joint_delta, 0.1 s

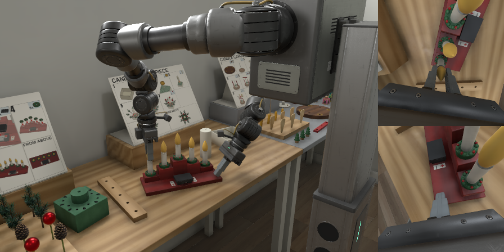R joints 52 12 -125 103 2 -48 73, 326 55 812, 29 55 -78, 88 -48 0, 0. L joints 86 26 -126 92 -53 -5 -142, 507 239 898, 0 0 -100, -89 46 0, 20. Torso joints 881. Base. Camera -339 942 1432, 63 -69 -36, -74 -67 -2

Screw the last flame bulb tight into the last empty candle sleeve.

R498498500493494503504501 L500500500499500501500515 B500500500
